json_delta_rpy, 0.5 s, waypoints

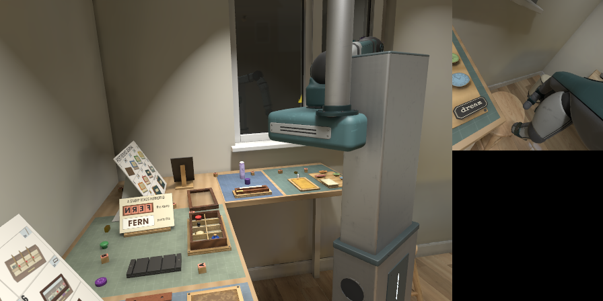R 176 -551 77, 18 -1 -98, -6 -100 0, 17, tips 15 25 124, 15 69 126, 6 43 74. Base. Camera -399 749 503, 77 -60 -21, -62 -78 -5

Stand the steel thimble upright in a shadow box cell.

{"arm": {"position": {"x": 4.1, "y": 0.8, "z": -0.4}, "rotation": {"roll": 0.0, "pitch": 0.2, "yaw": 0.1}, "thumb": {"thumb_x": 0.1, "thumb_y": -0.3, "thumb_z": 0.0}, "index": {"index_x": -0.1, "index_y": 0.1, "index_z": 0.0}, "middle": {"middle_x": 0.0, "middle_y": -0.1, "middle_z": -0.5}}, "base": {"forward": 120.2, "left": 10.7, "turn_left": 10.3}}
